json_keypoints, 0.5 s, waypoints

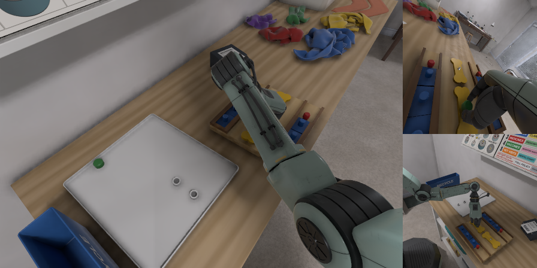R 574 -337 60, 1 0 -100, -47 -88 0, 12, tips 19 35 148, 20 78 150, 8 54 76, -13 51 67. Base. Camera 362 101 573, 47 -42 -78, -69 -72 -3
{"arm": {"points": [573.2, -337.0, 180.1, 581.4, -323.1, 60.1, 566.2, -351.4, 60.1], "thumb": [18.9, 35.0, 148.2], "index": [20.3, 78.5, 150.3], "middle": [8.1, 54.1, 75.9], "ring": [-13.5, 51.4, 66.9]}, "base": [0.0, 0.0, 0.000]}

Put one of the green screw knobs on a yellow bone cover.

{"arm": {"points": [575.1, -337.1, 180.0, 581.4, -329.2, 60.0, 568.7, -344.7, 60.0], "thumb": [20.1, 46.1, 146.2], "index": [22.3, 68.6, 148.4], "middle": [8.1, 54.2, 76.0], "ring": [-13.5, 51.5, 66.8]}, "base": [0.2, 0.0, 0.000]}
